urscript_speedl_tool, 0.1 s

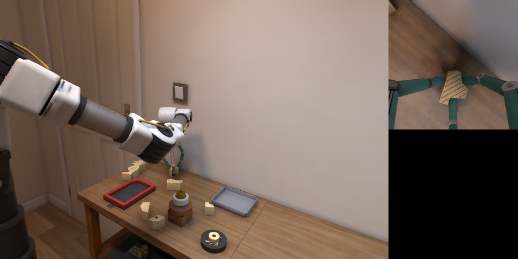R -75 561 1082, 9 97 24, 92 1 -38, 28, tips 0 -20 199, 17 10 199, -18 10 199. Base. Camera 1394, 1 31 95, 100 -4 0

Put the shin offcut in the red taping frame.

speedl(in_tool([0.004, -0.004, -0.053, 0.00, 0.00, 0.00]), a=5)
rq_move(236)
set_thumb([0.000, 0.000, 0.000])
set_index([0.000, 0.000, 0.000])
set_middle([0.000, 0.000, 0.000])
set_base([0.000, 0.000, 0.00])
